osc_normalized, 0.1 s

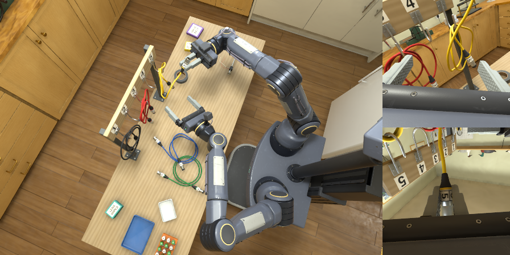R 604 -149 434, 47 87 14, -88 47 4, 17. L 584 -28 340, 88 -46 -10, -45 -78 -42, 110. Base. Camera 403 282 1222, 11 -26 -96, -93 -37 -1

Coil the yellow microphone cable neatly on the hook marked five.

[0.000, 0.000, 0.000, 0.000, 0.000, 0.000, 0.98, -0.001, -0.008, 0.008, -0.010, -0.002, -0.001, -1.00, 0.000, 0.000, 0.000]
